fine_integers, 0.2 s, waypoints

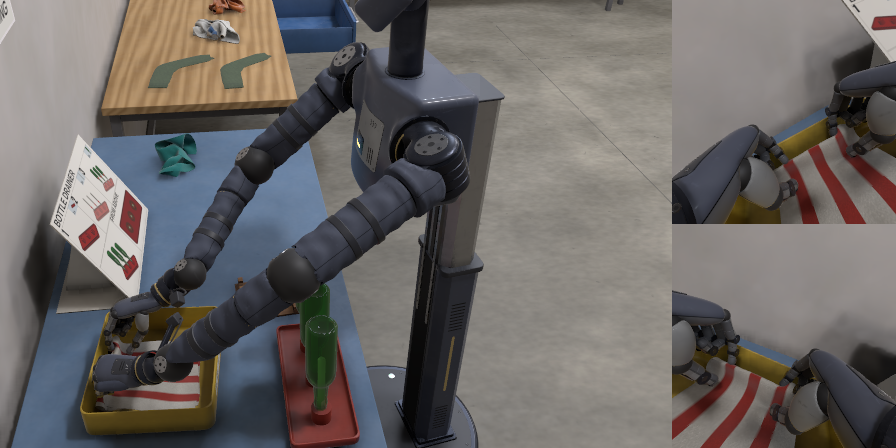R 694 37 50, 38 28 -88, 92 -21 33, 13, tips 15 27 124, 16 66 125, 6 43 73, -10 41 62, -22 40 56. L 716 138 52, 21 -37 -91, -90 29 -32, 13, tips 15 -27 124, 16 -66 125, 6 -44 72, -10 -41 63, -21 -39 57. Base. Camera 587 1196 1163, -26 -77 -58, -95 30 2
69369,3715,5018,23007,19536,7475,1340,1528,2650,12431,1581,6635,12533,640,4345,7334,-991,4069,6198,-2163,3979,5615,71633,13811,5159,17283,-24862,6649,1304,1528,-2716,12417,1560,-6648,12544,632,-4392,7225,-998,-4078,6261,-2147,-3942,5706,0,0,0

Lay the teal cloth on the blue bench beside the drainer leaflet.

69366,3720,5023,23006,19537,7471,1625,1542,2503,12428,1460,6845,12520,636,4342,7380,-991,4056,6397,-2125,3985,5796,71628,13811,5158,17283,-24859,6651,1620,1436,-2498,12402,1469,-6823,12543,632,-4387,7421,-998,-4074,6460,-2129,-3938,5893,0,0,1
